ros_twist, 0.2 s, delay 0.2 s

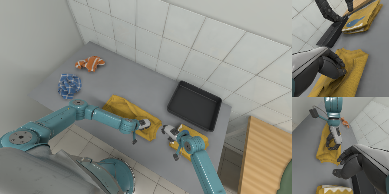R 493 -142 913, 0 0 -100, 34 94 0, 27, tips 16 25 124, 21 68 126, 4 68 125. L 474 2 812, 4 -2 -100, -93 37 -4, 8, tips 14 -37 124, 22 -58 125, 4 -61 125. Base. Camera 249 -99 1692, 42 23 -88, 60 -80 7

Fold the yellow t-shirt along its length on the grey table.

right_twist: {linear: {x: 0.000, y: 0.000, z: 0.000}, angular: {x: 0.00, y: 0.00, z: 0.00}}
right_gripper: {position: 0.028}
right_thumb: {thumb_x: 0.000, thumb_y: 0.000, thumb_z: 0.000}
right_index: {index_x: 0.000, index_y: 0.000, index_z: 0.000}
right_middle: {middle_x: 0.000, middle_y: 0.000, middle_z: 0.000}
left_twist: {linear: {x: -0.007, y: 0.002, z: 0.001}, angular: {x: -0.06, y: -0.10, z: 0.00}}
left_gripper: {position: 0.026}
left_thumb: {thumb_x: -0.001, thumb_y: -0.006, thumb_z: 0.003}
left_index: {index_x: 0.000, index_y: 0.000, index_z: 0.000}
left_middle: {middle_x: 0.000, middle_y: 0.000, middle_z: 0.000}
cmd_vel: {linear: {x: 0.000, y: 0.000}, angular: {z: 0.00}}
